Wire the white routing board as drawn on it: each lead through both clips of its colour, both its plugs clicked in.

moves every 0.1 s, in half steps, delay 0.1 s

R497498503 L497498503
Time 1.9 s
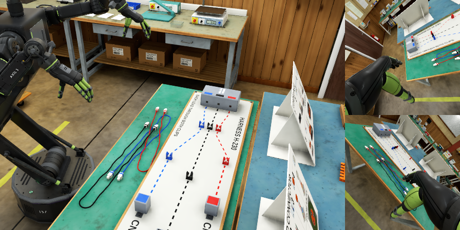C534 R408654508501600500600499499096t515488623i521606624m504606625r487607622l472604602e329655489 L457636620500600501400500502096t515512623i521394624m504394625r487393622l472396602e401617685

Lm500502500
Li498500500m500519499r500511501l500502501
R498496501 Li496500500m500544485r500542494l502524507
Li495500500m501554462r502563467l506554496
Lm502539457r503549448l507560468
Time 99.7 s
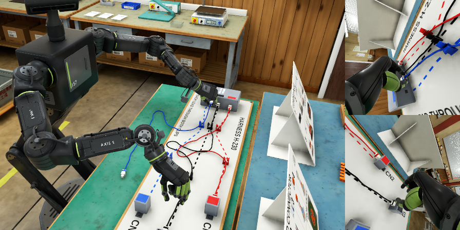C534 R504688412495595468595495470019t516523624i515571625m506543574r490541566l479539560e407651423 L548705578521585549405505532002t515464624i516440625m507455563r490457556l478458551e479652629

L473516520e489498523
L476514517499500498500
L481510513
hold
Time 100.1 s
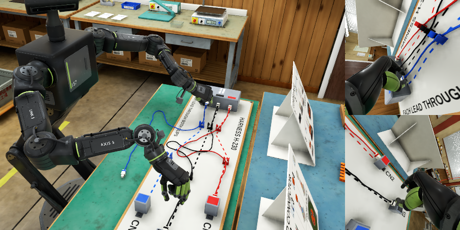C534 R504688413495595468595495470019t516523624i515571625m506543574r490541566l479539560e407651423 L543709582521585548405505532002t515464624i516440625m507455563r490457556l478458551e476652634

L497500503
hold
hold
hold
L499496503501502502500
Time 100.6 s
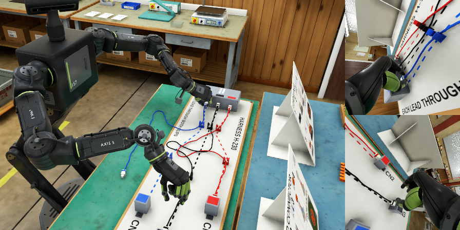C534 R504688413495595468595495470019t516523624i515571625m506543574r490541566l479539560e407651423 L543709582521585548405505532002t515464624i516440625m507455563r490457556l478458551e476652634

L499496504
L501496508502502499500
L502498510
L502498510
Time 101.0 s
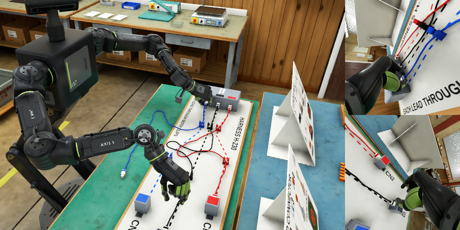C534 R504688413495595468595495470019t516523624i515571625m506543574r490541566l479539560e407651423 L543709583521585549406504533002t515464624i516440625m507455563r490457556l478458551e476652635

L502498512
L501500515
L500502517
L500502517
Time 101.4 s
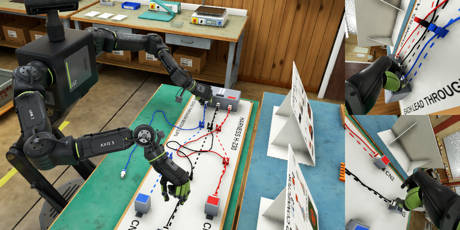C534 R504688412495595468595495470019t516523624i515571625m506543574r490541566l479539560e407651423 L543709585522585549406505534002t516464624i516440625m507455563r490457556l478458551e475652636

hold
hold
L500502517t502475489i505526488r500500501
L500502523t503468484i506533483
L499504528t503467484i507533482
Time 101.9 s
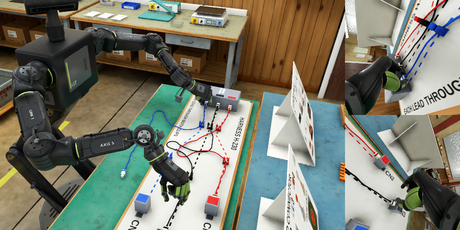C534 R503688412495595468595495470019t516523624i515571625m506543574r490541566l479539560e407651423 L543709585522585548406505534001t516464624i516440625m507455563r490457556l478458551e475652637

L500504530i507534482r500500499
L505504530
L505504530
Lt503467483
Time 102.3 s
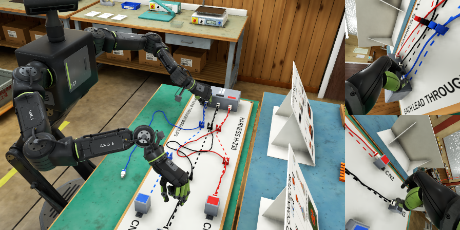C534 R503688412495595468595495470019t516523624i515571625m506543574r490541566l479539560e407651423 L543709586523585547407505535001t517463623i516440625m507455563r490457556l478458551e474651638

L503506531
hold
hold
hold
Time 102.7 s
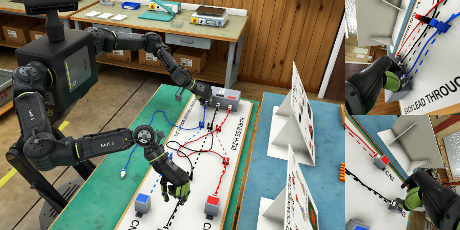C534 R504688412495595468595495470019t516523624i515571625m506543574r490541566l479539560e407651423 L544710587523585547407505535000t518462623i516439625m507455563r490457556l478458551e474651639

hold
L500502511
L498500501
L496498495
L496498495t502475489i505527488
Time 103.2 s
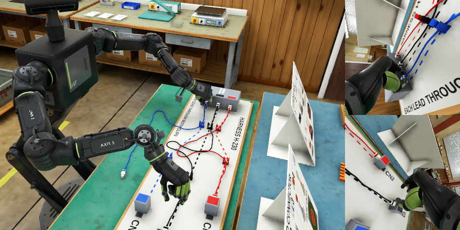C534 R504688413495595468595495470019t516523624i515571625m506543574r490541566l479539560e407651423 L544710586522585549406505534000t517463623i516439625m507455563r490457556l478458551e474652638

L494498496t501491497i502510497
L495498498t501501500i500499500
Lt501503500i500497500
Lt501505500i500496500
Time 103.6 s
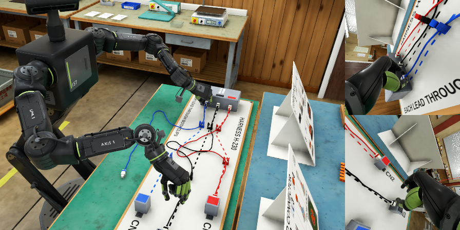C534 R504688413495595468595495471019t516523624i515571625m506543574r490541566l479539560e407651423 L543709586522584549406505533002t516464624i516438626m507455563r490457556l478458551e475652637

Lt500513500i500491499m500502503r500502504l500501504
Lt498511501i499492500m500502507l500501503
Li499497500m499501509r500502507l501502506
Lr500500504l500500503
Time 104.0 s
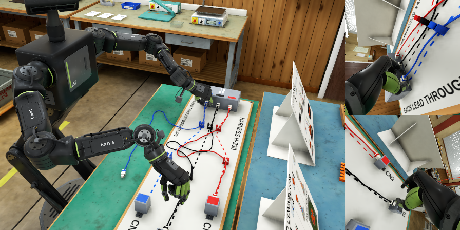C534 R504688413495595468595495470019t516523624i515571625m506543574r490541566l479539560e407651423 L543710585521584549406504534017t516475624i515429625m507457566r490459559l478459554e475652636

L499498503m500500502r500500504l500500503
Lm500500502l500500502
L499496503r500500502
L498494501
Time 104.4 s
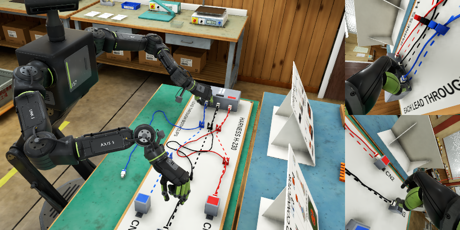C534 R504688413495595468595495470019t516523624i515571625m506543574r490541566l479539560e407651423 L543710586521585549406504534019t515477625i515429625m506457572r490459564l478460558e475652637

L497484497m500499501r500501501l501500501
L495474491r500501501
L493456488l500501501
L493442486e509476495
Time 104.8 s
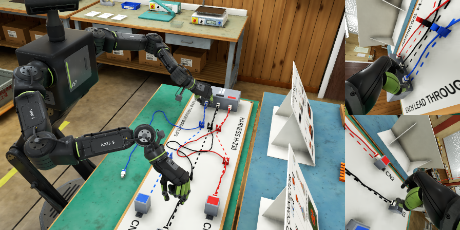C534 R504688413495595468595495470019t516523624i515571625m506543574r490541566l479539560e407651423 L543707585521585549406505533019t515477625i515429625m506457574r490460566l479460559e475651637

L493438488e509474495
L495442493e509474495
L496454495e505486496
L495470498e503492497
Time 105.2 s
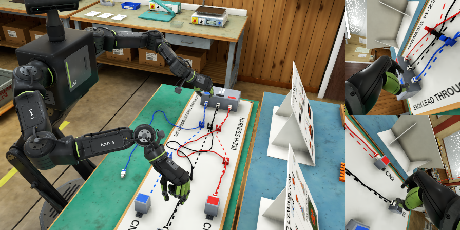C534 R504688413495595468595495470019t516523624i515571625m506543574r490541566l479539560e407651423 L542694582522585549406505534019t515477625i515429625m506457574r490460566l478461560e477646636

L496486499
hold
hold
hold
B498504500
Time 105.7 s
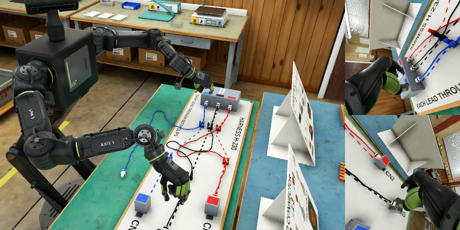C534 R504688413495595468595495470019t516523624i515571625m506543574r490541566l479539560e407651423 L542691582521585549406504533019t515477625i515429625m506457574r490460566l478461560e477645636

B493515500
B487529499
L498498513498500501500 B482540499
B479544499
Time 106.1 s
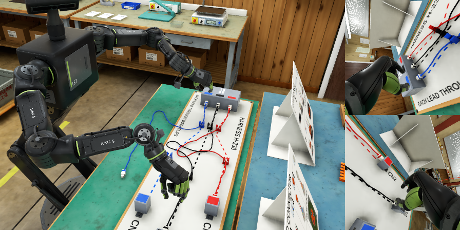C534 R503689418495595469595495470019t516523624i515571625m506543574r490541566l479539560e406651430 L541690586522584550406504534019t515477625i515429625m506457574r490460566l478461560e476644643

B481540499
B486530499
B493515500
hold
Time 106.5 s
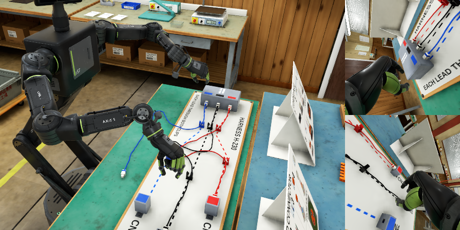C534 R500687441495594467595495470019t516523624i515571625m506543574r490541566l479539560e404651450 L539691610521585548406504534019t515477625i515429625m506457574r490460566l478461560e475645662

hold
hold
hold
hold
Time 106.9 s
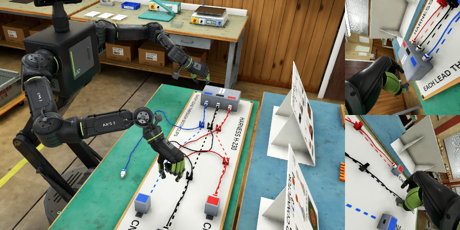C534 R500689437495595469595495470019t516523624i515571625m506543574r490541566l479539560e404651450 L540690606521584549406504534019t515477625i515429625m506457574r490460566l478461560e475645662

hold
hold
hold
hold
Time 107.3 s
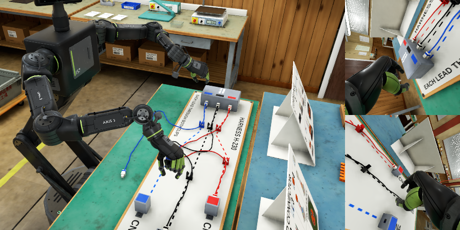C534 R500688439495595468595495470019t516523624i515571625m506543574r490541566l479539560e404651450 L539690608521585549406504534019t515477625i515429625m506457574r490460566l478461560e474644662

R484500510500498500500
R468504524500496500500
R450508537501494502500
R433512550501492504500
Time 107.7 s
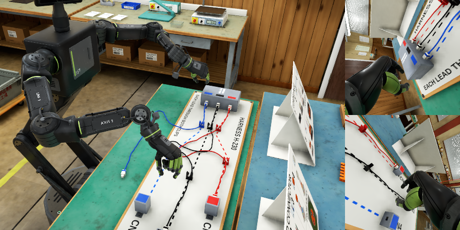C534 R497689441495595468596495472019t516523624i515571625m506543574r490541566l479539560e401651449 L539691607521585549406504534019t515477625i515429625m506457574r490460566l478461560e474644662

R418516561503488503500
R407520572503486503500
R403522573501486504500
R407526572502488506500e442492487
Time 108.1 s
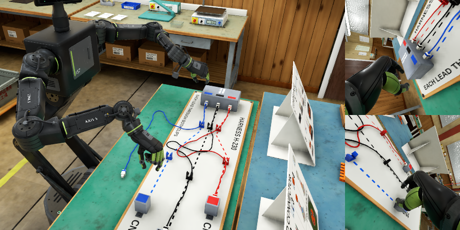C534 R480693454497595469598497480019t516523624i515571625m506543574r490541566l479539560e387652444 L539690608521585549406504534019t515477625i515429625m506457574r490460566l478461560e474644662

R420532561504492505500
R434538552503494503500
R447548542501496502500
R456554533
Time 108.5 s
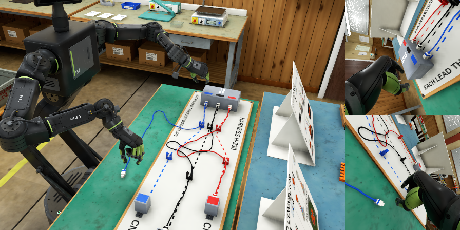C534 R463700468497595469599499487019t516523624i515571625m506543574r490541566l479539560e376652442 L539690608521585549406504534019t515477625i515429625m506457574r490460566l478461560e474645662

R470544523
R480528516
R490512508
hold
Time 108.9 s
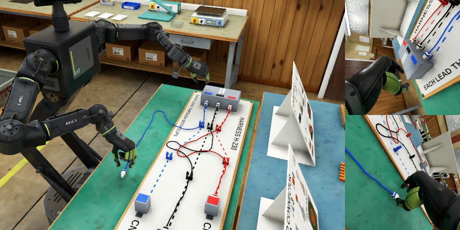C534 R456710473496595469599500487019t516523624i515571625m506543574r490541566l479539560e373655443 L539691607521585549406504534019t515477625i515429625m506457574r490460566l478461560e474645662

R498500501
hold
R498498501
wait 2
R496510501t500503501i500496500
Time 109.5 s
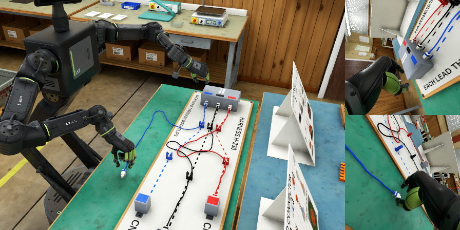C534 R456710473496595469599500487019t516523624i515571625m506543574r490541566l479539560e373655443 L539691607521585549406504534019t515477625i515429625m506457574r490460566l478461560e474645662

R496522499
R496524499t500504500i500495500
R496520499t499505500i500495500
R496512499t499505500i500495500
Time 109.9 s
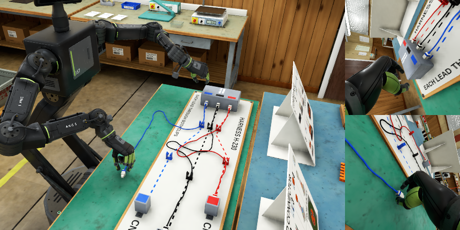C534 R455715473496595469599500487012t515527624i515565625m506543574r490541566l479539560e373657444 L539691607521585549406504534019t515477625i515429625m506457574r490460566l478461560e474645662

Rt499504500i500495500
R498498501t500504500i500495500
R498496501t500505500i500495500
R499482503t500505500i501495500
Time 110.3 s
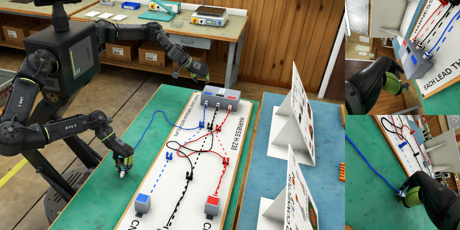C534 R455716473496595469599500487005t515532625i515560626m506543574r490541566l479539560e372657444 L539691608521585549406504534019t515477625i515429625m506457574r490460566l478461560e474645662

R501466502t501503499i501496499
R510452509500502500500t501510497i502489496m500500498r500500498l500500498
R519444519t502517494i503483493m500500497r500500497
R539438537499502498500t502519493i503483493m500500497r500500497l501500497e562504507
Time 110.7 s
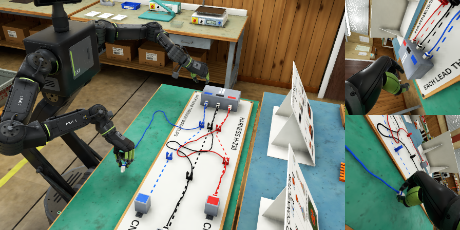C534 R456708474496595469599500487003t515533625i516558625m507543573r490541565l479539559e374656443 L539690607521585549406504534019t515477625i515429625m506457574r490460566l478461560e474645662

R558438554499504498500t502520493i503482493m500500497r500500497e593512517
R568442565499504496500m500500497r500500497l501500498
R572448570498504494500m500500497r500500497l500500498
R572450570497504492500m500500497r500500497l500500498
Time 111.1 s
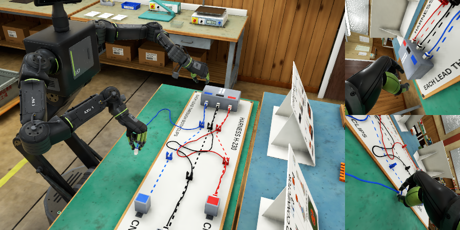C534 R469696486498595469599497484002t514534624i518558626m507543569r490540562l479540556e392658447 L539691607521585549406504534019t515477625i515429625m506457574r490460566l478461560e474645662

R572450570497504492500
R572450570497504492500t504518493m500500497r500501497l500501498e603488561
R572452570497504492500
R571452568497504491500t504518494m500500497r500501498l500501498
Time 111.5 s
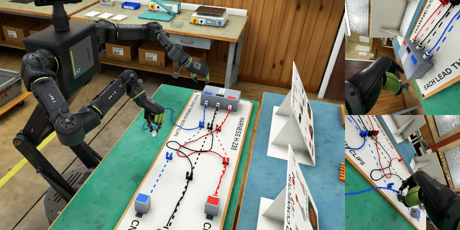C534 R486685501501595467598492481002t514534624i518558626m507544566r490541558l479540553e415659459 L539691608521585549406504534019t515477625i515429625m506457574r490460566l478461560e474644662

R571452568495504487500
R571452568496504484500t504518494m500501498r500501499l500501498
R569452569496504482500
R569452569496504482500e554468572
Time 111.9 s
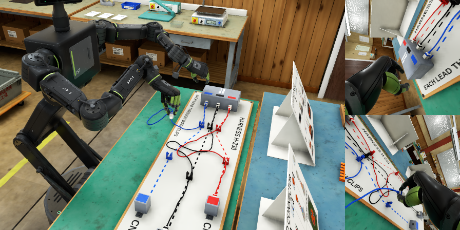C534 R503675517509593465596483478002t515534624i518558626m507544563r490542557l478541551e432654475 L539691608521585549406504534019t515477625i515429625m506457574r490460566l478461560e474644662

R570456564496504482500m500501500r499501499e548464574
R566468548497504486500
R556490525499506492500
R519524476503506503500
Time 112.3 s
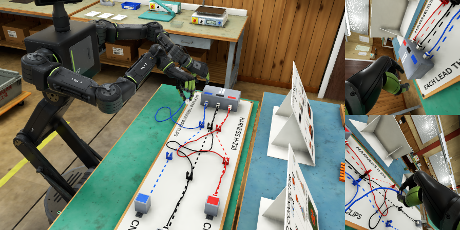C534 R519667530516591462593473475003t515534624i518558626m507545563r490543556l478542551e443647491 L539691608521585549406504534019t515477625i515429625m506457574r490460566l478461560e474644662

R483554434507504514500
R464568413509504520500t505518493
R463568414509504520500
R462568418507504521500e461526444
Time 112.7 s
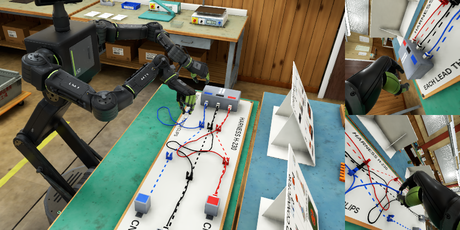C534 R516679516504594466594485470003t516534624i518558626m507545563r490543556l478542551e440652486 L539691607521585549406504534019t515477625i515429625m506457574r490460566l478461560e474644662

R463566420507504521500e460522447
R461564421505502515500e453526447
R459558421503502509500e449524448
R456550424502502506500
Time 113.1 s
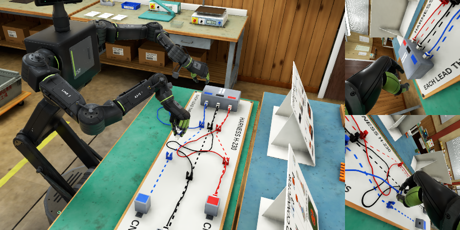C534 R507694499492595470595498468003t518534624i518558626m507545563r490543556l478542551e430658474 L539691608521585549406504534019t515477625i515429625m506457574r490460566l478461560e474645662

R455542433
R460526455
R468512475
R482502492
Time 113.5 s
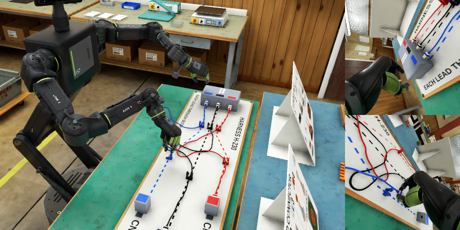C534 R498702486490595471594500467003t518534624i518558626m507545563r490543556l478542551e417663463 L539690608521585549406504534019t515477625i515429625m506457574r490460566l478461560e474644662

hold
R498498501
Rt502518494i502481492
hold
hold
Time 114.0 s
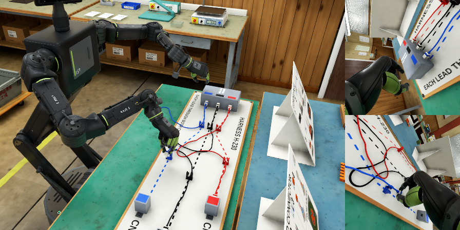C534 R497702486490595471594500467003t517534624i518558626m507545563r490543556l478542551e417663462 L539691608521585549406504534019t515477625i515429625m506457574r490460566l478461560e474644662

hold
R499500503485506505500
R502504506468512512500
R503506509459516515500
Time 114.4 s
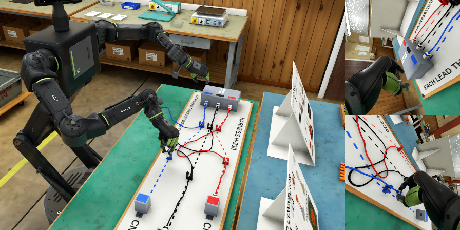C534 R497703486488593467594500465003t517534624i519558626m507545563r490543556l478542551e418663464 L539690607521585549406504534019t515477625i515429625m506457574r490460566l478461560e474644662

R503506509456516514500
R503512508464512511500
R501518504477508506500
R497524497489504504500
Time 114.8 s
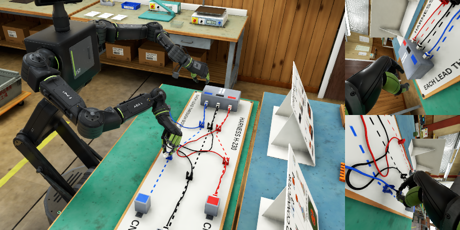C534 R498705487474578443589498455003t517534624i519558626m507545563r490543556l478542551e429663476 L539691608521585549406504534019t515477625i515429625m506457574r490460566l478461560e474644662

R492528490498502501500e499506503
R490520484508500493500
R489510476519498487500
R486504467528492484500
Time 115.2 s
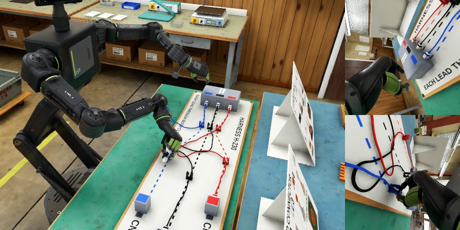C534 R497710485474578443589496454003t517534624i519558626m507545563r490543556l478542551e427665474 L539691608521585549406504534019t515477625i515429625m506457574r490460566l478461560e474644662

R481498460534488481500
R479496452537486480500t504518494i500480492
R480496445536484481500
R482494428524484489500
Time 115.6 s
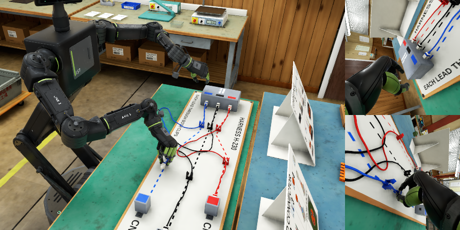C534 R494711476490593464592494461003t518534624i517558626m507545563r490543556l478542551e410664458 L539691608521585549406504534019t515477625i515429625m506457574r490460566l478461560e474644662

R485492412509484497500i503483493
R485488405502486499500e448468461
R488482407500488500500t500519494
R488472413
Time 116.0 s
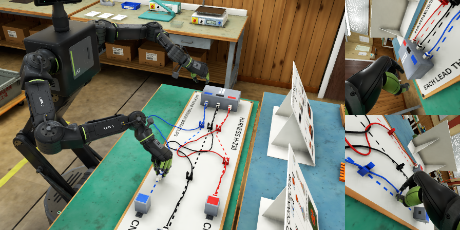C534 R492710460496595469595494470003t520534624i516558625m507545563r490543556l478542551e399660451 L539691608521585549406504534019t515477625i515429625m506457574r490460566l478461560e474644662

R490468425
R492470443
R493478462
R496488482t499518493i503481492
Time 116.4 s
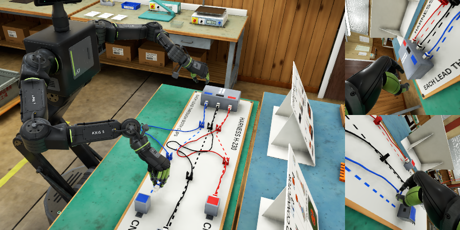C534 R490704443497595469596494473003t519534625i516558625m507545563r490543556l478542551e393655447 L539690607521585549406504534019t515477625i515429625m506457574r490460566l478461560e474644662

hold
hold
hold
hold
